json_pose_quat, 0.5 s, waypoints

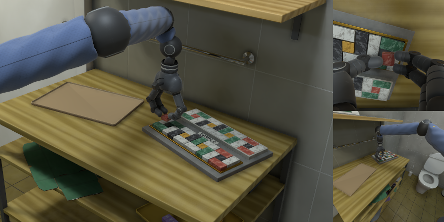R 951 -369 65, 0 1 -100, 0 100 1, 20, tips 0 -22 159, 15 20 160, -15 20 161. Base. Camera -149 -1284 793, 69 57 -44, 66 -75 5
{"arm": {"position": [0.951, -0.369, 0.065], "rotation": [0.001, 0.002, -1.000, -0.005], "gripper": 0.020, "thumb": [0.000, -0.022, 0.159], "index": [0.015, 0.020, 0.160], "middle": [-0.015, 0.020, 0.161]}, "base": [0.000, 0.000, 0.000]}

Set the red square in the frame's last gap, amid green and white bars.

{"arm": {"position": [0.954, -0.380, 0.054], "rotation": [0.003, -0.085, -0.996, -0.006], "gripper": 0.005, "thumb": [0.000, -0.020, 0.157], "index": [0.015, 0.017, 0.159], "middle": [-0.015, 0.018, 0.160]}}
